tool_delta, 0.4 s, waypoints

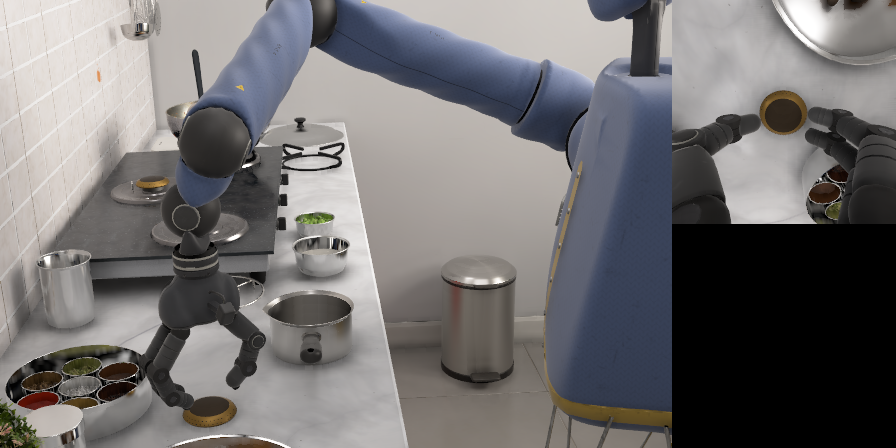R -199 618 1124, 0 100 0, -85 0 -53, 57, tips 0 -40 165, 15 39 166, -15 39 166. Base. Camera 658, -1 32 95, 100 4 0

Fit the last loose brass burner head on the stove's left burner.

R498500527500500500501t500500499i500500500m500500500 B500500500
